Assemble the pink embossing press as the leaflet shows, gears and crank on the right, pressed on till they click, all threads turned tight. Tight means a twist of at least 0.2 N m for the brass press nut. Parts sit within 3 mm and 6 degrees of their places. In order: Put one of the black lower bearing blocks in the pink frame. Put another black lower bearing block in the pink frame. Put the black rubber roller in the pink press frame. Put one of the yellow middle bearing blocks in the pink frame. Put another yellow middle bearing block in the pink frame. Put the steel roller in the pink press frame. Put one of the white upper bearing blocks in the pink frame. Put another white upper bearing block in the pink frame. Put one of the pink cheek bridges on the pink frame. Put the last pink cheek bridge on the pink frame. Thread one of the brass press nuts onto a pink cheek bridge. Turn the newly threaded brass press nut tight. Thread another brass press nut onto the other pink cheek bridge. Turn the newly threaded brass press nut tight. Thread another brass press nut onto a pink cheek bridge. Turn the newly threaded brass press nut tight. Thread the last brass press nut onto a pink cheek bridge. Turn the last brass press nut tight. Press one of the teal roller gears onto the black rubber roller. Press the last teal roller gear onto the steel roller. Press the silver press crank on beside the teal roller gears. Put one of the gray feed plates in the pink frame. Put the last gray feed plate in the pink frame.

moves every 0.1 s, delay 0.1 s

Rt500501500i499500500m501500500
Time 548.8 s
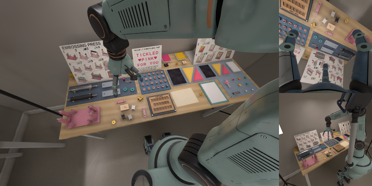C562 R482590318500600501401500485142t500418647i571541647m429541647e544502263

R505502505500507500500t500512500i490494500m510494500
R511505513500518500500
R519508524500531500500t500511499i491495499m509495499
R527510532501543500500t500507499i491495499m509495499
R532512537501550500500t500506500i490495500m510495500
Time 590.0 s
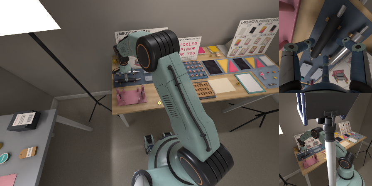C562 R473657375500600500484500599064t500460647i534520647m465520647e513549314

R501518499
R501513500
R500509500
hold
R500501500
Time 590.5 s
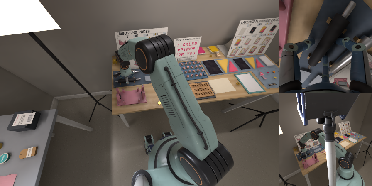C562 R473665375500600500484500599064t500460647i534520647m465520647e512552316

hold
hold
Rt500515500i488493501m512493500
hold
Ri488493500m513493500
Rt500506499i491495499m509494499
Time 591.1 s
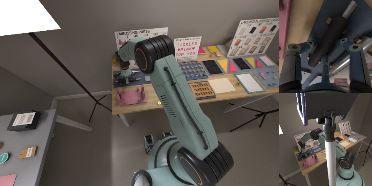C562 R474665375500600500484500599043t500471647i526515648m475515647e512552316

Rt500509498i488492497m510493498
Rt500513497i488492497m513490497
Rt500517495m512489496
Rt500520493m512487495
Rt500522491m508485494
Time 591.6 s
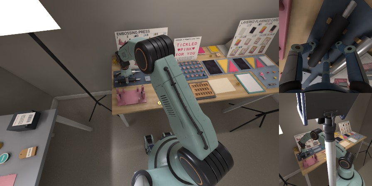C562 R474665375500600500484500599031t500472648i516513647m484513648e512552316

Rt500524489m506483493
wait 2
R500488500t500503498m497497499
R500475500500501501500t500505498m494494499
R501462498t500508497m493492498
R502454493500500500500t500513495m494491498
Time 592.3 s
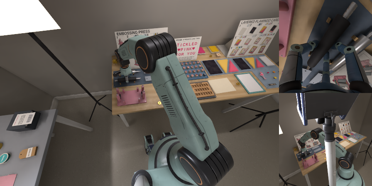C562 R474658374500600500485500599031t500470648i514513647m481512647e514547313

R504455482t500517493m496491498
R507462472t500521491m500492498
R511470462500500500500
R513474455
R514476451499500501500
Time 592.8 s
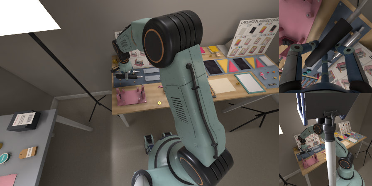C562 R478638360499600501485498599032t500473647i511516646m477511646e521526299

R513478452499499501500
R512483456
R510489463
R506499477
R503507490
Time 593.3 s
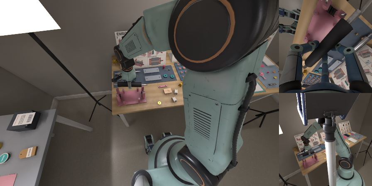C562 R484630338498600502484498599032t500473647i511516646m477511646e529514285

R501509498
R500506500
R500503500
hold
hold
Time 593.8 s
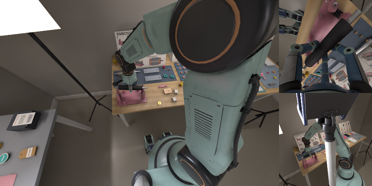C562 R485634337498600501484499599032t500473647i511516646m477511646e528515286

hold
R499507500500498500500
R499517500500496500500
R499525500500495500500
R499529500501494500500
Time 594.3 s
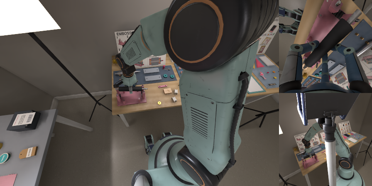C562 R484640337498600501479499598032t500473647i511516646m477511646e526517289

R499530499501493499500
R498529499500493499500t500503500m506499500
R498522500500496500500t500505500m511499500
R500514500500498500500t500508499m513499500
R501509499t500513497m513496499
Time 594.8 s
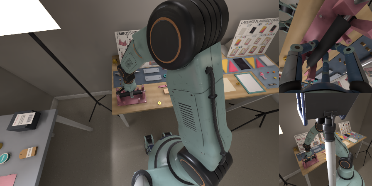C562 R484654337499600501470499595030t500471648i513514647m484513647e520524296

R500508499t500517495m509493498
R500508500t500519493m502491497
R500507500
R500504500
hold
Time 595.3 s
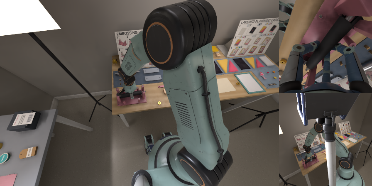C562 R484658337499600501470499595022t500477647i512514646m489512646e519526298

hold
R500493500
R500488500
R500486500
R500487500
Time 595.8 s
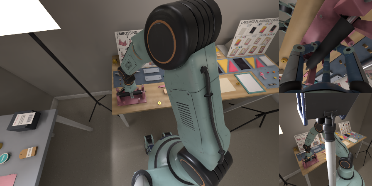C562 R484654337499600501470499595022t500477647i512514646m489512646e520524296

R500489500
R500493500
R500496500
hold
hold
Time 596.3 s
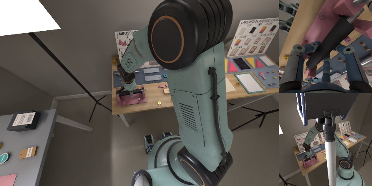C562 R484651337499600501470499595022t500477647i512514646m489512646e521523294

hold
R500506500501503499500
R500512499501506497500
R500512499500505497500
R500509500t500496500m487498500
R501508500t500494499m484495499
